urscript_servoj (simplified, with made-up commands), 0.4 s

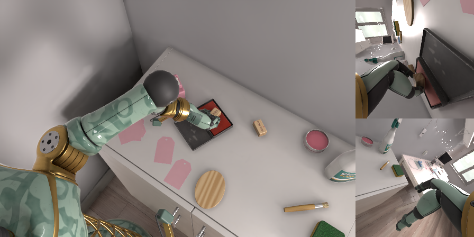R joints 139 2 62 100 98 61 -88, 402 28 229, 0 0 -100, 100 0 0, 81, tips 13 -10 103, 18 89 104, 3 90 105. L joints 112 35 -36 112 -39 74 -44, 347 450 33, 39 64 -66, -85 52 0, 11, tips 13 -24 104, 13 -56 105, 5 -37 53. Torso joints 672. Camera 378 7 922, -13 42 -90, 98 19 -6
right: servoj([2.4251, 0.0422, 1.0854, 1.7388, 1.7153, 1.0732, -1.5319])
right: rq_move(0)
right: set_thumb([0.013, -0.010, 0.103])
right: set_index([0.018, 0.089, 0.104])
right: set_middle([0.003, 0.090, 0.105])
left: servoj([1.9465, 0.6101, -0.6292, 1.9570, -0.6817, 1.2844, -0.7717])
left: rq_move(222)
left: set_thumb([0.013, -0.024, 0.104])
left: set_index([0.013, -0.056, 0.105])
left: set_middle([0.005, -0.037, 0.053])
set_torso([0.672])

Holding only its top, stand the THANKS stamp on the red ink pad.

left: rq_move(194)
left: set_thumb([0.013, -0.017, 0.104])
left: set_index([0.014, -0.063, 0.105])
left: set_middle([0.005, -0.037, 0.055])
